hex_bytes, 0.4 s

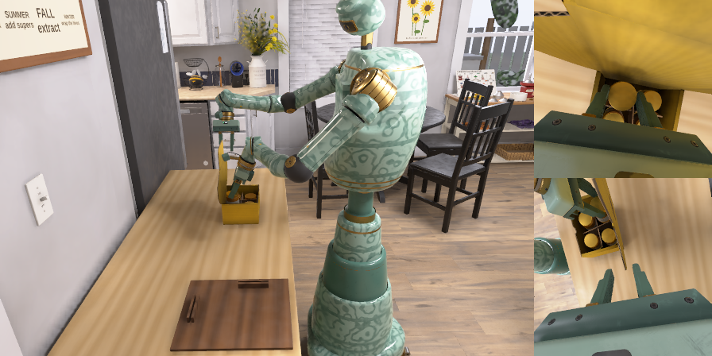R -188 505 1511, -2 93 -38, -100 -1 4, 34. L -154 621 1317, -45 89 1, 1 -1 100, 47. Base. Camera 1597, -1 39 92, 100 3 0

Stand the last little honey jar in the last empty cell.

800800800800800800B1B7817FA8F1800800800B20800800800
